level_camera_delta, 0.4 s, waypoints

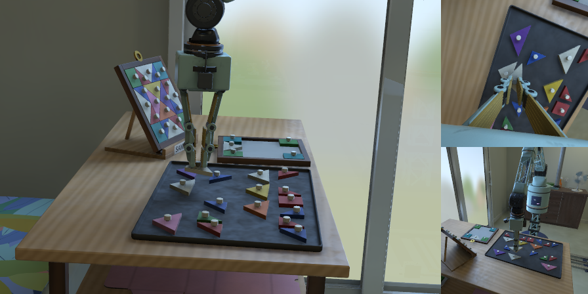R -33 446 1653, -1 100 -1, 99 1 14, 13. Camera 1293, 1 25 97, 100 -4 0

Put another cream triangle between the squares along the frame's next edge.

R550499636501457499495
